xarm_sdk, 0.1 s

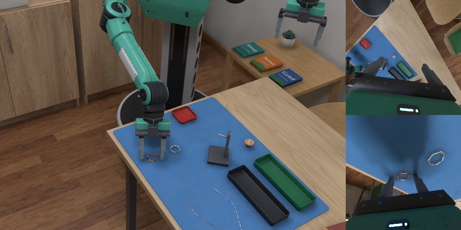R 800 153 15, 38 13 -91, -34 94 0, 56. L 491 512 372, 0 0 -100, 0 100 0, 110. Camera 1748 441 1039, -74 -18 -65, -29 95 7
right.set_servo_cartesian([800.0, 152.9, 15.2, -179.7, 24.0, -160.2])
right.set_gripper_position(430)
left.set_servo_cartesian([490.6, 512.0, 372.5, -179.9, -0.1, -180.0])
left.set_gripper_position(850)

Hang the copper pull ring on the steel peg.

right.set_servo_cartesian([799.9, 153.2, 14.7, -179.7, 24.0, -160.2])
right.set_gripper_position(121)
left.set_servo_cartesian([490.7, 512.0, 372.4, -180.0, 0.0, -180.0])
